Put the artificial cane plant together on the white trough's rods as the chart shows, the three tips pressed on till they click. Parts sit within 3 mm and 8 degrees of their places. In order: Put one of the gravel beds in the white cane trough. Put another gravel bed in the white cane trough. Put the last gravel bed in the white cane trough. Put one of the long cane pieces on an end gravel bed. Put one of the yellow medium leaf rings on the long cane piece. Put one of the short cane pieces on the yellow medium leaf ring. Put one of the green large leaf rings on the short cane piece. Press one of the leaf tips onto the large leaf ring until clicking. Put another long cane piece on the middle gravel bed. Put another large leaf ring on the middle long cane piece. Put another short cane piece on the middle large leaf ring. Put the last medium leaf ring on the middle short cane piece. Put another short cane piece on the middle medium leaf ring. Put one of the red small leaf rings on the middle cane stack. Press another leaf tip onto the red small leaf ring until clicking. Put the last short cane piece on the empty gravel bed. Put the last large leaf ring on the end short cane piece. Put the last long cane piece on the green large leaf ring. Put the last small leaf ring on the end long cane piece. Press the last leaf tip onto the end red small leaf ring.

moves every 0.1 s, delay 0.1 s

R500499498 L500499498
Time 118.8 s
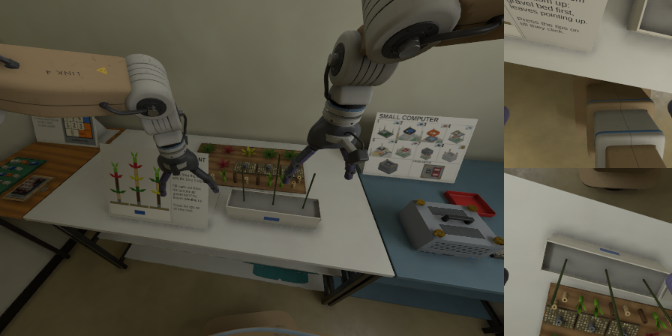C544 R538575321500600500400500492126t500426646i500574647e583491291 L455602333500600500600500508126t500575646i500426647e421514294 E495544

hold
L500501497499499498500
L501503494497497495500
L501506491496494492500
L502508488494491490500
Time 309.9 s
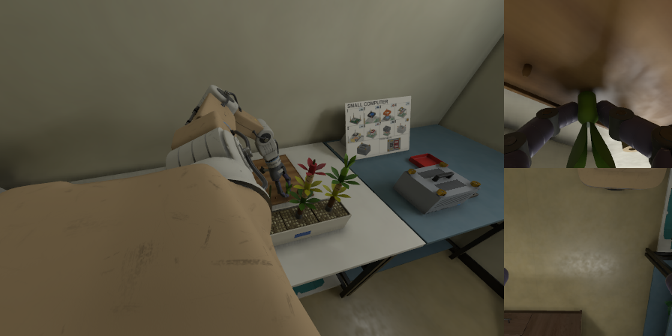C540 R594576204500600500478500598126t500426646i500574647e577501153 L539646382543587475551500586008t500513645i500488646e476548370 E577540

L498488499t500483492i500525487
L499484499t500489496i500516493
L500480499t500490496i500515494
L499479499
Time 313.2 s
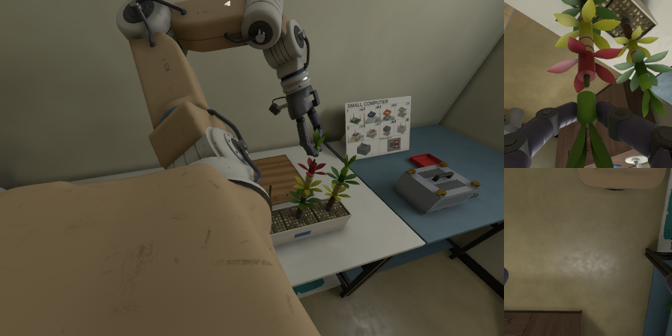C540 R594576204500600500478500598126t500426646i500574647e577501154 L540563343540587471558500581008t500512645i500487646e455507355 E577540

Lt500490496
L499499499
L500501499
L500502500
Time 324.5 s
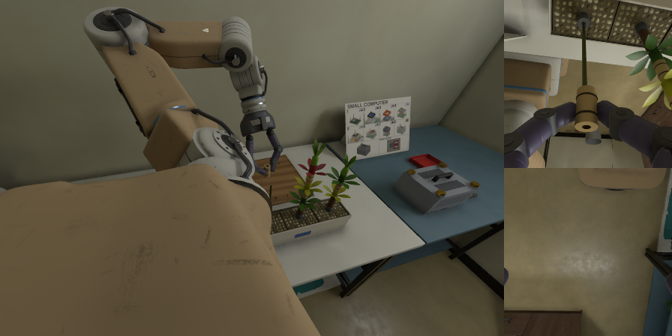C540 R594577204500600500478500598126t500426646i500574647e578501154 L512577339521587456591500542011t500513645i500486646e443511351 E577540

L504502488
hold
hold
hold
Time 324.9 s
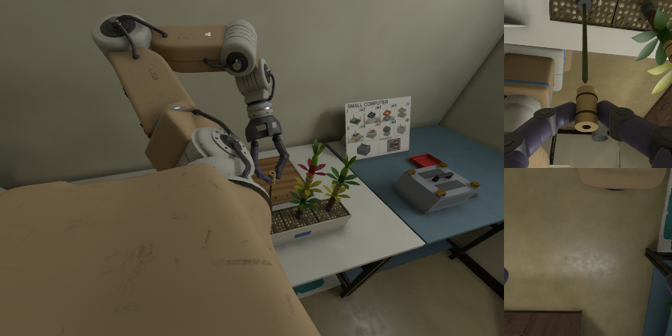C540 R594577204500600500478500598126t500426646i500574647e578501154 L513578336520587454591500541011t500513645i500486646e444513351 E577540

L499500498
L499502498
L499504498
L499504498
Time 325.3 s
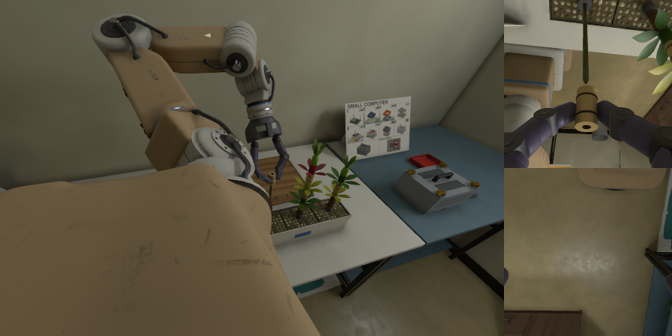C540 R594577204500600500478500598126t500426646i500574647e578501154 L513579336521587454591500541011t500513645i500486646e444513352 E577540

L499506499
L499508499
L499511499
L499514498
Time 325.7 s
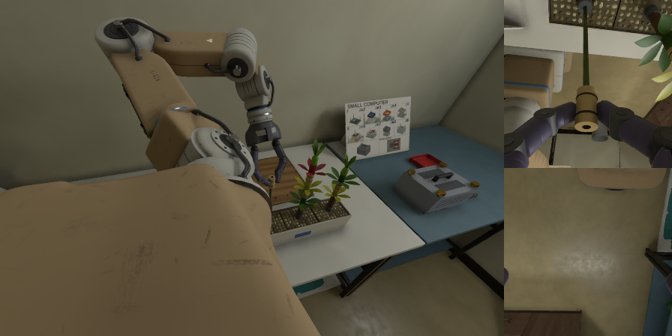C540 R594577204500600500478500598126t500426646i500574647e578501154 L513583336521586454591500541011t500513645i500486646e444514352 E577540

L499520498
L499526499
L499533498
L499538498501500500500
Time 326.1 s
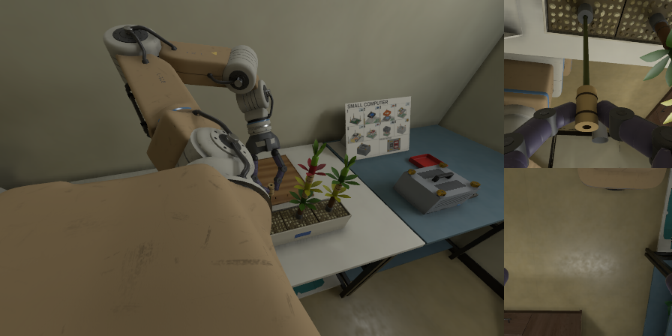C540 R594577204500600500478500598126t500426646i500574647e578501154 L513594336520586454591500541011t500513645i500486646e446518355 E577540

L499541499
L499541499
L499538498
L499533498
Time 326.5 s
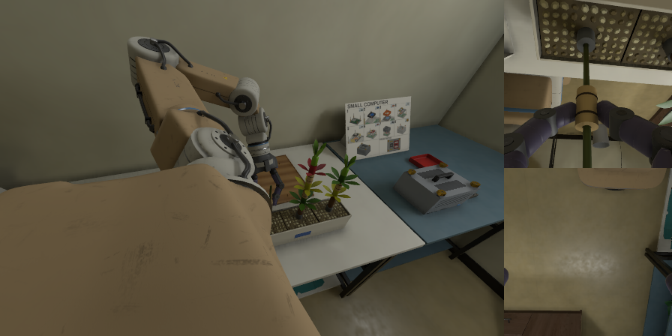C540 R594577204500600500478500598126t500426646i500574647e578501154 L513612336520586454591501541011t500513645i500486646e451523360 E577540

L499527499
L499520499
L499514498
L499508498
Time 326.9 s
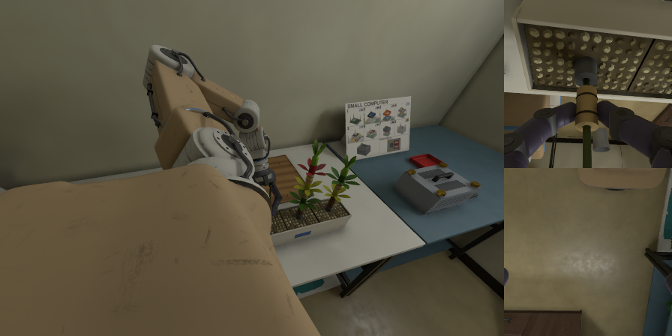C540 R594577204500600500478500598126t500426646i500574647e578501153 L513621336520587454591500541011t500513645i500486646e454526363 E577540

L499503499
hold
hold
Lt500493498i500511496
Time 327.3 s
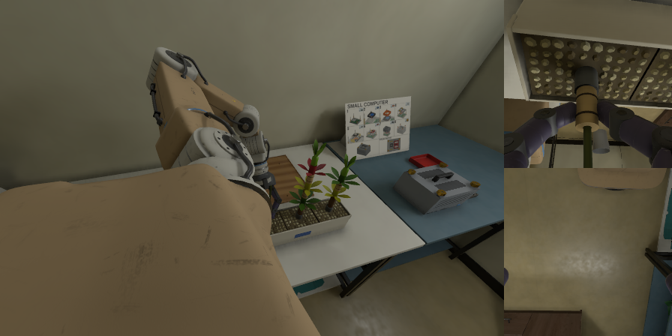C540 R594577204500600500478500598126t500426646i500574647e578501154 L513622336520587454591500541012t500514646i500485646e455526363 E577540

Lt500499500i500501500
Lt500502500i500498500
Lt500504499i500496500
hold
Lt500502500
Lt500502500
